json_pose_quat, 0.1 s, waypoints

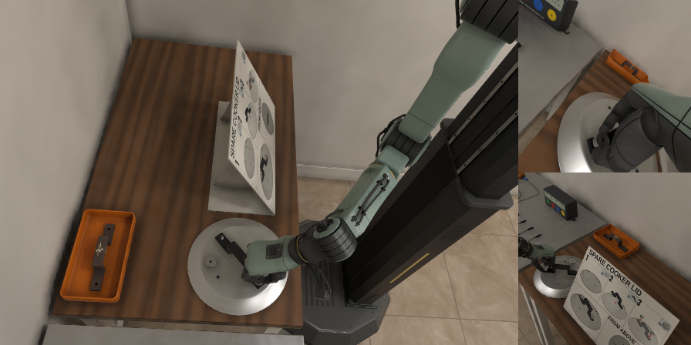R 388 270 914, 1 0 -100, 100 -4 1, 13, tips 18 33 148, 21 76 151, 8 54 76, -14 51 67. Base. Camera 499 588 1862, -9 -55 -83, -99 -3 13
{"arm": {"position": [0.388, 0.270, 0.914], "rotation": [0.001, 0.722, 0.692, 0.003], "gripper": 0.013, "thumb": [0.018, 0.033, 0.148], "index": [0.021, 0.076, 0.151], "middle": [0.008, 0.054, 0.076], "ring": [-0.014, 0.051, 0.067]}, "base": [0.000, 0.000, 0.000]}

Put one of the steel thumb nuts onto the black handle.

{"arm": {"position": [0.388, 0.270, 0.913], "rotation": [0.002, 0.721, 0.693, 0.002], "gripper": 0.019, "thumb": [0.020, 0.028, 0.148], "index": [0.021, 0.082, 0.151], "middle": [0.008, 0.053, 0.077], "ring": [-0.014, 0.050, 0.070]}}
